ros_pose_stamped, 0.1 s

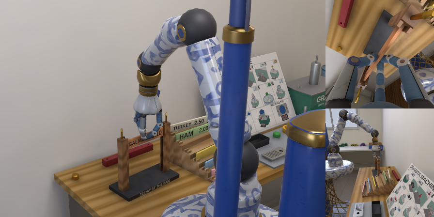R 487 -31 181, 5 2 -100, -99 -10 -5, 3, tips 0 -13 146, 6 5 144, -6 5 144. Base. Camera -671 797 865, 73 -56 -38, -61 -79 1
pose: {position: {x: 0.4871, y: -0.0305, z: 0.1812}, orientation: {x: -0.741, y: 0.671, z: -0.014, w: 0.024}}
gripper: {position: 0.0031}
thumb: {thumb_x: 0.0000, thumb_y: -0.0126, thumb_z: 0.1458}
index: {index_x: 0.0060, index_y: 0.0052, index_z: 0.1435}
middle: {middle_x: -0.0064, middle_y: 0.0052, middle_z: 0.1437}
base: {forward: 0.0000, left: 0.0000, turn_left: 0.000}

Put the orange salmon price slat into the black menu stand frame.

pose: {position: {x: 0.4874, y: -0.0305, z: 0.1590}, orientation: {x: -0.741, y: 0.671, z: -0.015, w: 0.024}}
gripper: {position: 0.0000}
thumb: {thumb_x: 0.0000, thumb_y: -0.0007, thumb_z: 0.1398}
index: {index_x: -0.0030, index_y: -0.0025, index_z: 0.1371}
middle: {middle_x: 0.0035, middle_y: -0.0023, middle_z: 0.1368}
